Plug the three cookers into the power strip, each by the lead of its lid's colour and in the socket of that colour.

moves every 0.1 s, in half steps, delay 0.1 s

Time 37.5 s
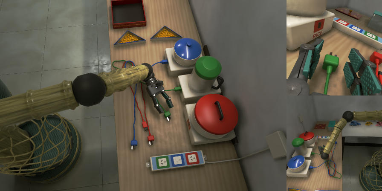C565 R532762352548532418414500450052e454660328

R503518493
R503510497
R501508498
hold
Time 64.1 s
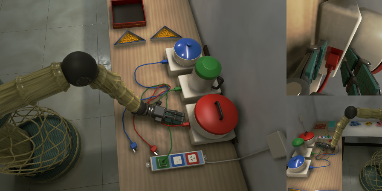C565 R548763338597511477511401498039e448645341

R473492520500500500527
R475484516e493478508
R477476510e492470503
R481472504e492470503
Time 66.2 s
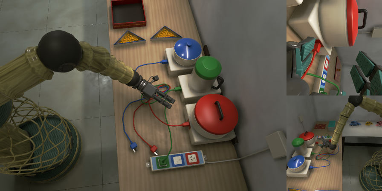C565 R532738349582526448498412452080e442618336

R423486449536540479500e501472458
R423496445532538478500e503480458
R420506439531536475500e507486460
R421512438530534473500e509492461
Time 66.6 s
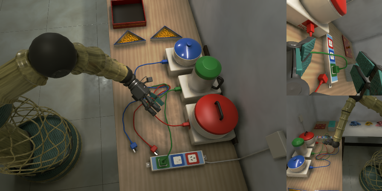C565 R516734339569531435470430435080e442611327

R424520436528534472500e510502463
R426528437527532470500e513512466
R429538439524532466500e517522468
R434544443524530466500e519532473
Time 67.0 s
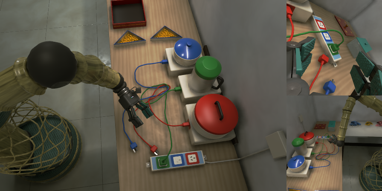C565 R500738326559533427442455432080e444611319

R440554449522526466500e522540476
R449556459519524467500
R461554472518520470500
R475546482514514475500
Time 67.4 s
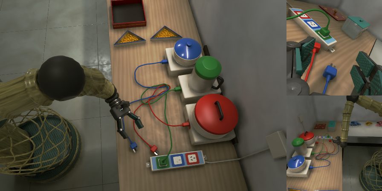C565 R487749315552532421421484441080e449619314

R485532490508508484500e512532496
R491520495505506491500
hold
hold
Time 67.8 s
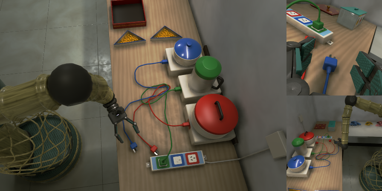C565 R483757312551532420415499447080e451626314

R499498502
hold
R500500500500500500472
R501504496
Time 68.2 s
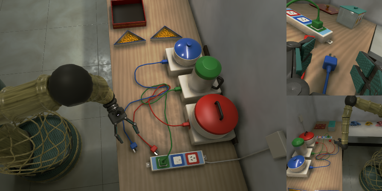C565 R483757312550532420415500447080e451626314

R505508493500498500500
R507514488
R509520482
R510526480501498498500
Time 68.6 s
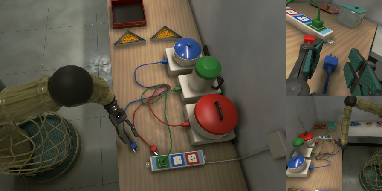C565 R484759310551532420416500446052e452627313

R509528482e508524490
R507524488e507524492
R505518491e505520498
R501512496e503512497
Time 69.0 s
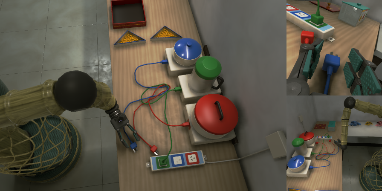C565 R486764307552531420416500446052e453632312

R499508497
R501504498
hold
hold
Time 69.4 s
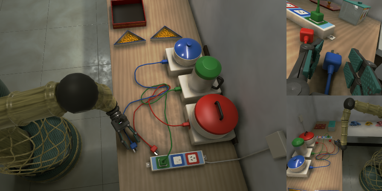C565 R487766306552532420416500446052e454634312

R497498501500500500460
R497500501500500500460
R500500500500500500460
R500500500500500500464
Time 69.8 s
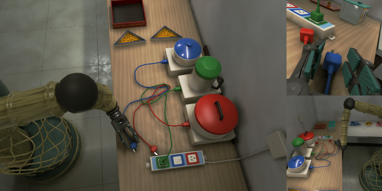C565 R486766306552532420416500446033e454634312

hold
hold
R500498500
R500492500
R500482500
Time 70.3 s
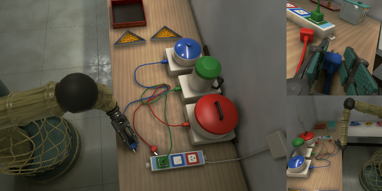C565 R486766306552532421416500446033e454634312

R499466502
R499454502e491460490
R500448500e489456485
R498452499e488458487
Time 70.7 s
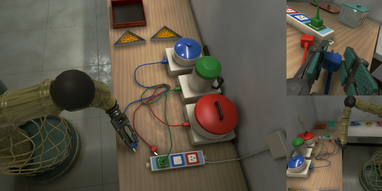C565 R487760306552532421416500445033e452628311

R500462500e490468492
R499476502e494482498
R499488502e497494501
hold
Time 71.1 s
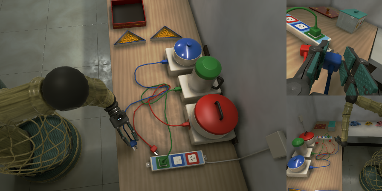C565 R486752306552532421416500446033e450621308

hold
hold
R503492497499494504500
R507482494495486509500
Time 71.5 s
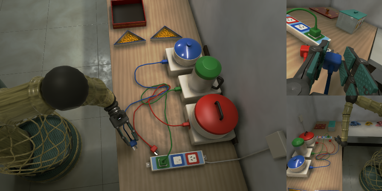C565 R486751306552532421416500445033e450621309

R513468488492478516500
R521458480490470522500e480444475
R532448474488462525500e472428461
R540444468485456528500e463420456
